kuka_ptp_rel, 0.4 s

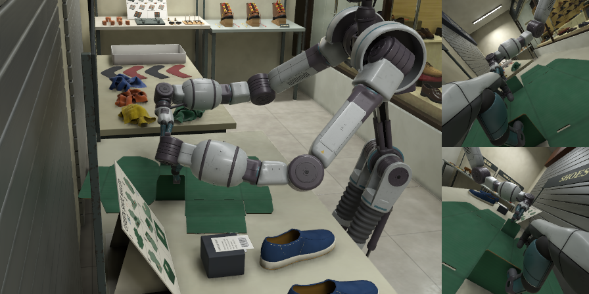R joints 59 25 -35 59 98 -80 -81, 781 -134 104, 0 37 -93, 0 93 37, 36, tips 23 19 140, 23 97 142, 9 54 93. L joints 49 22 -21 71 87 -86 -76, 733 126 103, 0 -36 -93, 1 93 -36, 35, tips 23 -20 140, 23 -96 141, 8 -54 93. Torso joints 545. Base. Camera 693 1938 945, -6 -92 -38, -100 5 3

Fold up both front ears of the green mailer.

R: PTP_REL {A1 -5.52, A2 5.27, A3 1.89, A4 11.34, A5 1.03, A6 0.58, A7 4.37}
L: PTP_REL {A1 -3.40, A2 3.50, A3 0.78, A4 6.63, A5 2.11, A6 -0.10, A7 2.48}
